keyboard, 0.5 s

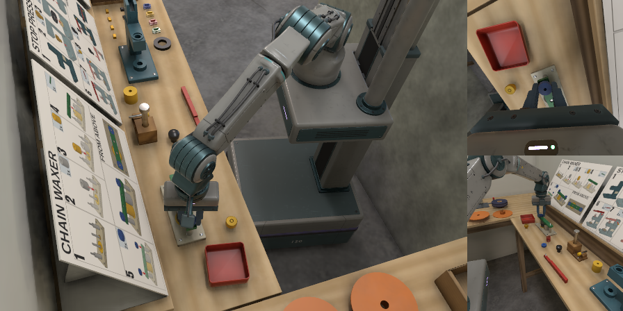R -2 920 510, 1 100 -1, -100 1 -5, 25. Camera 996, 8 79 60, 99 -10 0

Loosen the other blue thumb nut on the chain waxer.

> a1 q60 j1 x25
